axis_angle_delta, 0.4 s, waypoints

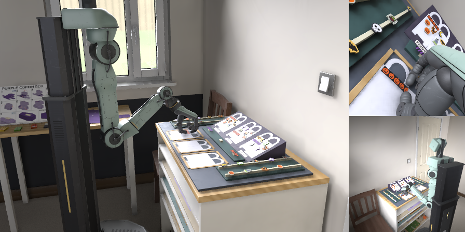R 451 179 12, 6 -18 -98, 94 35 0, 6, tips 22 38 129, 24 74 131, 8 53 89, -14 49 80. Base. Camera 495 -1429 619, -7 95 -30, 100 7 -2

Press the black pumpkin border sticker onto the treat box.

position: 0.3 -0.8 0.0; rotation: 0.03 -0.71 0.71 0.7; gripper: 0.6; thumb: 0.0 0.0 0.0; index: 0.0 0.0 0.0; middle: 0.0 0.0 0.0; ring: 0.0 0.0 0.0
base: 0.0 0.0 0.0
